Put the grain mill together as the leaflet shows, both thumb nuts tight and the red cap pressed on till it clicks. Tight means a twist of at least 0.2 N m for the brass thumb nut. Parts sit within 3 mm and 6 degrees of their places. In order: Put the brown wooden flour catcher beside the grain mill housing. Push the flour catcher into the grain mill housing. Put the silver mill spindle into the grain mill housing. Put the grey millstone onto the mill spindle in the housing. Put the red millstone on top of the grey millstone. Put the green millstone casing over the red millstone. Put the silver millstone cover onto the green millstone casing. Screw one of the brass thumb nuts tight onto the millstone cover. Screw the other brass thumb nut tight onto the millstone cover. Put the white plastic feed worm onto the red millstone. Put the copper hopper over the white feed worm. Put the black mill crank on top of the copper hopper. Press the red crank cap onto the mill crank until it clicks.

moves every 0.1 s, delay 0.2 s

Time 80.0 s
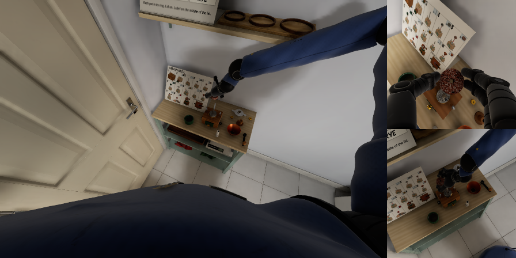C559 R534664423490580559593487533048t500464676i515530677m485537678e629530347

R503501475e518516490
R502504478500501500500e520525489
R502508485
R499511494
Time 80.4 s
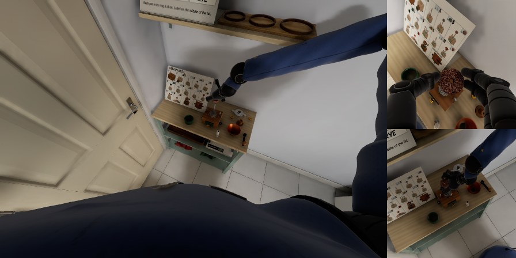C559 R535665415491580559594487533048t500464676i515530677m485537678e633532345

R498512498
R498512499
R498511499
R499509498
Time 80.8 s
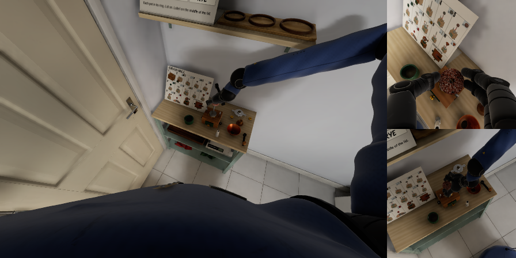C559 R536670412491580559594487532048t500464676i515530677m485537678e635539344

hold
hold
hold
hold
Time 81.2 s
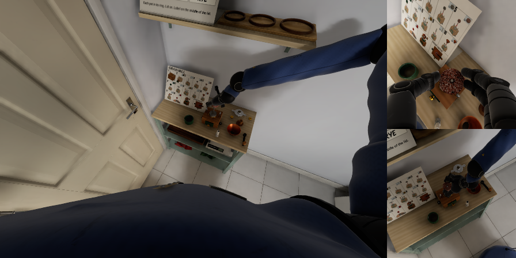C559 R536673412491580559594487532048t500464676i515530677m485537678e635542344

hold
R498508500
R498518500
R499526499
R499529499
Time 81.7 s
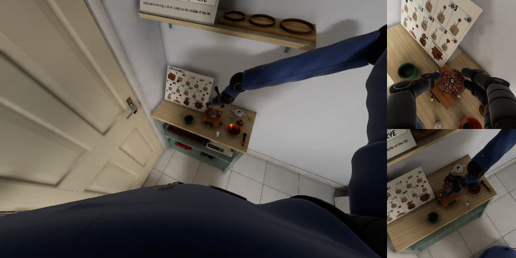C559 R536676413491580559594487532048t500464676i515530677m485537678e634542344

R499532499
R498531499e496521503
R499528500
R499523499
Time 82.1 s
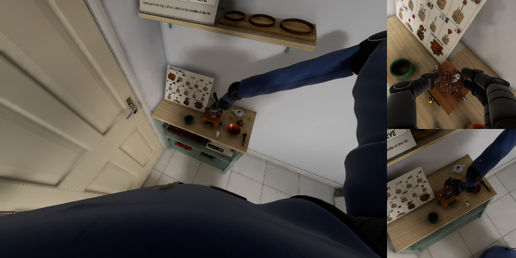C559 R535689413491580559594487532048t500464676i515530677m485537678e633552345

R499515499
R498509498
R499503499500499500500
hold
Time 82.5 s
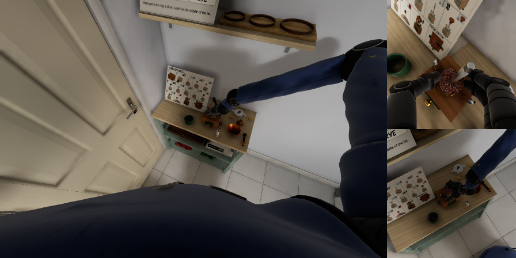C559 R535698413491580559594487532048t500464676i515530677m485537678e631558346

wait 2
R499499499t500503499m500496499
Rt500499500m500499500
Rt500498500i500502500m500501500
Rt500497500i500503500m500503500
Rt500496500i500505500m500504500
Rt500493500i500511500m500508500
